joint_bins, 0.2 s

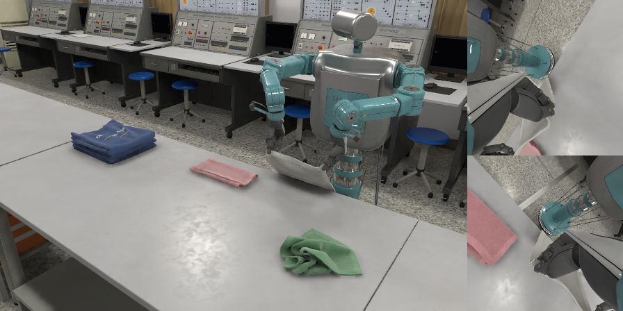R joints 104 8 -106 49 111 -84 -144, 616 -99 950, 52 8 -85, -85 0 -52, 0, tips 17 35 125, 21 51 126, 5 49 127. L joints 96 20 -88 54 103 -87 -157, 617 135 950, 48 -32 -82, 86 -1 51, 0, tips 15 -39 125, 21 -49 125, 4 -48 126. Torso joints 286. Base. Camera 1842 641 1598, -72 -55 -42, -60 80 0

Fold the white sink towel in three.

125 121 130 108 127 125 117 0 128 128 128 128 128 128 128 128 128 128 120 129 111 127 127 119 0 128 128 128 128 128 128 128 128 128 128 128 128 128
